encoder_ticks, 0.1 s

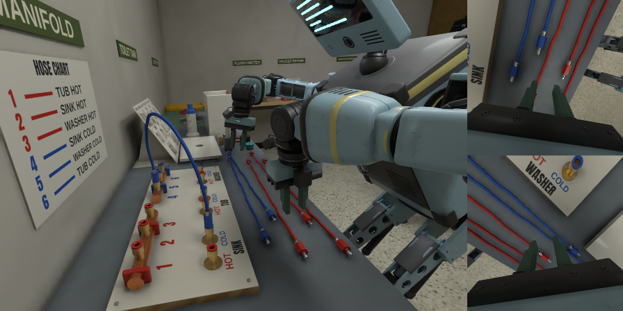R joints 140 61 -103 120 -89 83 3, 479 -286 100, 14 0 -99, 81 -57 11, 31. L joints 131 47 -96 119 -78 82 -12, 433 167 81, -9 -12 -99, -99 -12 11, 31. Torso joints 314. Base. Camera 649 643 380, -15 -94 -32, -98 18 -4
3638,2743,879,3408,1036,2998,2081,31,3544,2578,952,3399,1162,2984,1912,31,314,0,0,2048

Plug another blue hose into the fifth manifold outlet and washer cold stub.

3659,2763,854,3378,1013,3070,1962,31,3586,2508,915,3393,1131,3031,1965,31,311,0,0,2048
